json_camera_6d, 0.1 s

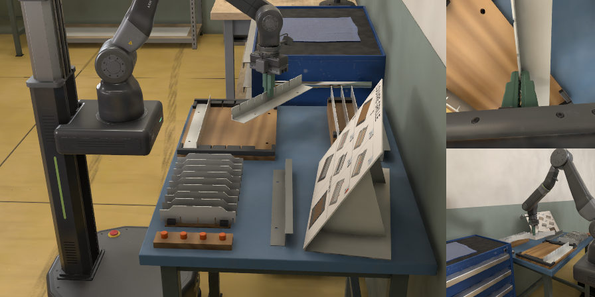R 140 -172 1923, 3 90 43, 77 26 -59, 2. Base. Camera 853, -3 -89 -45
{"arm": {"position": [0.140, -0.172, 1.923], "rotation": [0.641, -0.348, 0.684, 0.767, 0.259, -0.587], "gripper": 0.002}, "base": [0.000, 0.000, 0.000]}

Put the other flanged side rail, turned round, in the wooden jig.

{"arm": {"position": [0.122, -0.158, 1.930], "rotation": [0.356, -0.406, 0.842, 0.934, 0.131, -0.332], "gripper": 0.000}, "base": [0.000, 0.000, 0.000]}
